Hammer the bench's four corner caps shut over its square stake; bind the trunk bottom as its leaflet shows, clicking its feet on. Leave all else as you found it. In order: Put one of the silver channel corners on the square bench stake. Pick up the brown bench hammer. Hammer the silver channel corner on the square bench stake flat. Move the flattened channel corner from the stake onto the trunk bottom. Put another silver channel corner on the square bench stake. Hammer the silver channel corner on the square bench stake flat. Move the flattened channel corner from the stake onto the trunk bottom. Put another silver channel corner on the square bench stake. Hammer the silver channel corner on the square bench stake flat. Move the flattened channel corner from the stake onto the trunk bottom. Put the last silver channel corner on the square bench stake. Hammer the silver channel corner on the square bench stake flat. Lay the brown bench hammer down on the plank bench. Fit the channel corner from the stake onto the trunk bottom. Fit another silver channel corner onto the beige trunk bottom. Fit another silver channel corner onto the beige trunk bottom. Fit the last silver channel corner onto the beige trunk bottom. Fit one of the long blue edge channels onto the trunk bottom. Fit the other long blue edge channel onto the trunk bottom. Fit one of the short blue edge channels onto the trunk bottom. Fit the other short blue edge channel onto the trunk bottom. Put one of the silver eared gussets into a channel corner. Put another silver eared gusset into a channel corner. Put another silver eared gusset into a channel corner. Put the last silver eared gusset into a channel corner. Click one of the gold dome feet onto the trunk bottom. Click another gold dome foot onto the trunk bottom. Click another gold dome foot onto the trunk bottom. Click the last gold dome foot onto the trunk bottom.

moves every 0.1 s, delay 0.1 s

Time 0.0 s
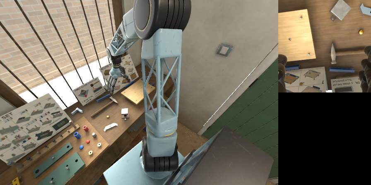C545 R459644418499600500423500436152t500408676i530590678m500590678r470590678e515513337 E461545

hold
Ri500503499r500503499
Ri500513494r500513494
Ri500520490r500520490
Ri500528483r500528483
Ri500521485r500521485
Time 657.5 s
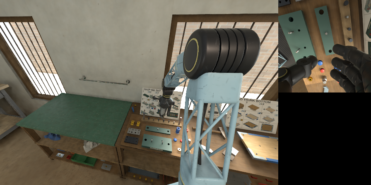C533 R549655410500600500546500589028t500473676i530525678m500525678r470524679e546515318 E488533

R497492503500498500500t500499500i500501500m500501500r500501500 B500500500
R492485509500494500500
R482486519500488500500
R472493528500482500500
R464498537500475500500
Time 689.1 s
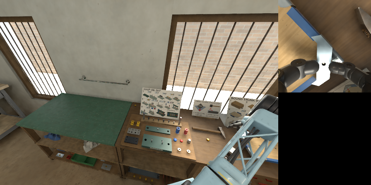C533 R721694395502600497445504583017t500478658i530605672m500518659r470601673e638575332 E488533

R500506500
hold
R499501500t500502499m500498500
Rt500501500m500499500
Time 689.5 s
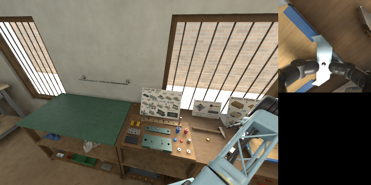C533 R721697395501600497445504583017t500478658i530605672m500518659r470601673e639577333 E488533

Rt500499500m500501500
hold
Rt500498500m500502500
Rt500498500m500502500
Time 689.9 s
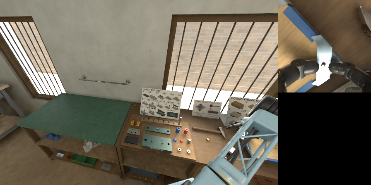C533 R721697395502600497445503583018t500477658i530605672m500518659r470601673e639576333 E488533

Rt500496500m500504500
Rt500492501i500506496m500507500r500508496
Rt500491500i500512491m500508500r500515491
Rt500495500i500512491r500516489
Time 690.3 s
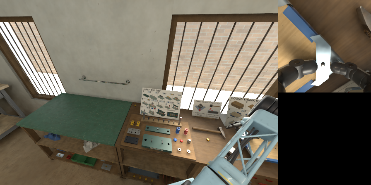C533 R721697395502600497445503583026t500473658i530606671m500522660r470602673e639576333 E488533

Rt500499500i500513490r500513490
Rt500501500i500509493r500510492
R500499500i500506495r500507494
R500495500
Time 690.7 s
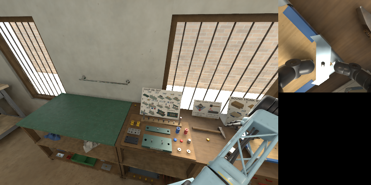C533 R721697395502600497445503583036t500469658i530622659m500528660r470621660e639576333 E488533

R500490500r500502498
R500485500i500501499
R500483500
R500482500
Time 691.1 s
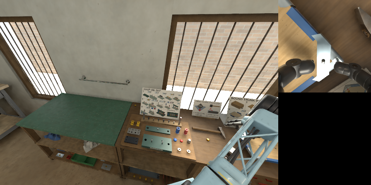C533 R721692395502600497445503583035t500469658i530624657m500528660r470624657e638574332 E488533

R500483500
R500488500
hold
hold
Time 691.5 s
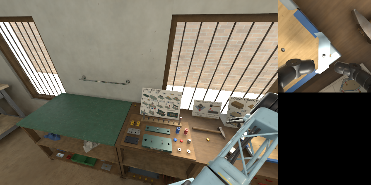C533 R721687395502600497445503583035t500469658i530624657m500528660r470624657e637572331 E488533

hold
R500487499t500498500m500502500
R499473499t500496500m500505500
R494457495
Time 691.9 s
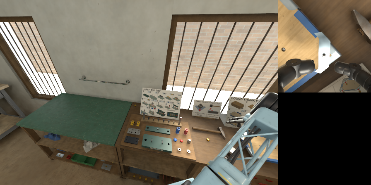C533 R721686395501600497445504583036t500469658i530624657m500528660r470624657e637571331 E488533

R486452490
R475456480e480456476
R464466472e476451471
R456479465
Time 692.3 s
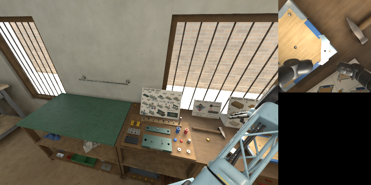C533 R716668391502600497445504583044t500466658i530624657m500533660r470624657e630557325 E488533

R451490462
R449497460
R450499460
R449500461
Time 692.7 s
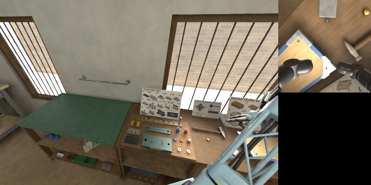C533 R695662373503600497445504583044t500466658i530624657m500533660r470624657e613534310 E488533

R449500461
R453501462
R458504466
R471510478
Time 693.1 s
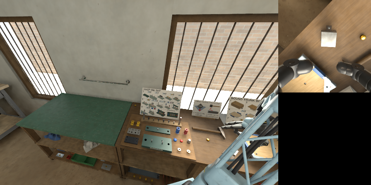C533 R675663357503600497445504583044t500466658i530624657m500533660r470624657e600523301 E488533

R484515489
R495512496
hold
R500500500
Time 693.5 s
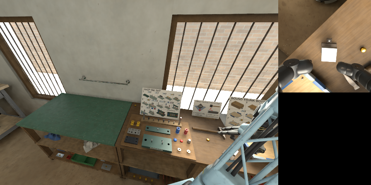C533 R669668353502600497445504583044t500466658i530624657m500533660r470624657e599522301 E488533

hold
hold
hold
B500500501
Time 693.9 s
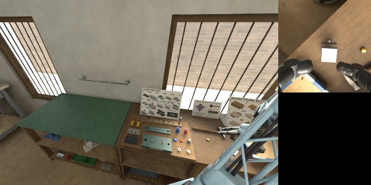C533 R669667353502600497445504583044t500466658i530624657m500533660r470624657e600522301 E488533

B499500506
B497500513
B495500522
B493500529
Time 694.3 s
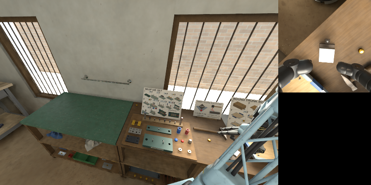C533 R669668353502600497445504583044t500466658i530624657m500533660r470624657e600522301 E488533

R499500501 B492500537
B491500544
B489499550
B487499556
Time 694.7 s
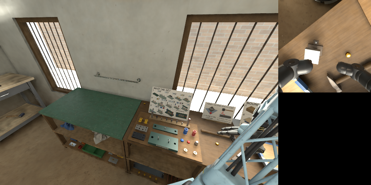C533 R669668353502600497445504583044t500466658i530624657m500533660r470624657e600522300 E488533

R499499500 B486499561
R499499500500499500500 B486499566
R499500501 B485499571
B483499575
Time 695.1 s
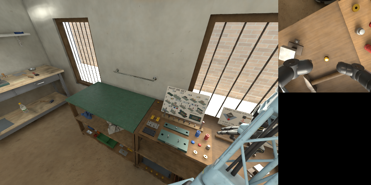C533 R669667353502600497444504583044t500466658i530624657m500533660r470624657e600522301 E488533

B482499578
B482499581
B482498583
B482498584
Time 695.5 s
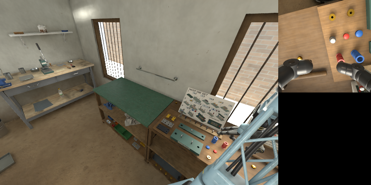C533 R669668353502600497444504583044t500466658i530624657m500533660r470624657e600522301 E488533

B482498583
B482498581
B482498581
B482498579
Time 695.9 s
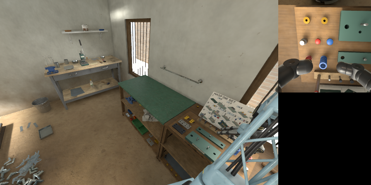C533 R669667353502600497444504583044t500466658i530624657m500533660r470624657e600522301 E488533

B483499576
B484499572
B485499569
B486499565
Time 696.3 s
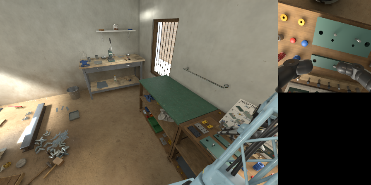C533 R669668353502600497444504583044t500466658i530624657m500533660r470624657e600522301 E488533

B487499560
B488499554
B489499547
R501500499 B491499540
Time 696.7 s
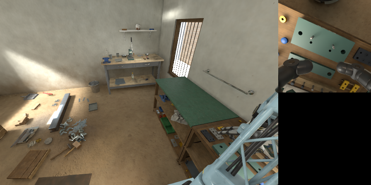C533 R669667353502600497444504583044t500466658i530624657m500533660r470624657e600522301 E488533

B493499533
B495499526
B496499518
R501499499500501500500 B498499510
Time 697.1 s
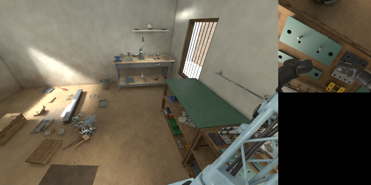C533 R669668353502600497444504583044t500466658i530624657m500533660r470624657e600522301 E488533

B498499504
R500500499 B493499501
B485500500
B476500498
